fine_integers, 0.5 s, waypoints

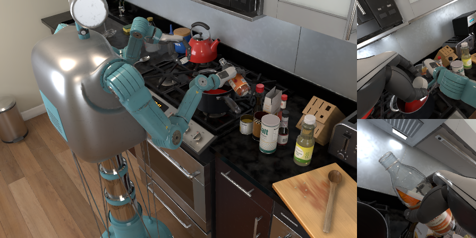R 608 -152 1168, 72 11 -68, 67 -39 64, 39, tips 16 19 123, 21 74 124, 4 71 125. L 395 -56 1314, 17 -40 -90, -94 20 -27, 25, tips 15 -24 124, 20 -64 125, 4 -63 125. Camera -377 -1111 1993, 45 66 -60, 79 -60 -7
60805,-15227,116839,21298,14905,10139,3852,1566,1901,12341,2095,7370,12435,437,7135,12521,39486,-5593,131434,18064,-23473,6570,2460,1537,-2394,12425,2039,-6395,12512,385,-6314,12519

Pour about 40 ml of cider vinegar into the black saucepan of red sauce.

60807,-14343,115864,20265,15471,8301,2370,1651,3535,12084,2095,6491,12340,464,6251,12223,39456,-5596,131467,18060,-23476,6571,984,1519,-4612,11735,1998,-5020,12104,470,-5307,12038
